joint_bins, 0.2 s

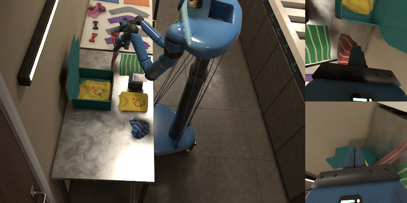R joints 20 0 111 57 -68 -151, 578 -213 238, 76 55 -34, -22 -27 -94, 6. L joints -41 17 115 -27 -111 -49, 496 -19 251, 49 13 -86, 83 21 51, 2. Torso joints 732. Base. Camera 52 1448 1653, 4 -62 -79, -96 -23 13

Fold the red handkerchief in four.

123 131 118 122 134 130 9 134 127 119 134 138 128 0 128 128 128 128
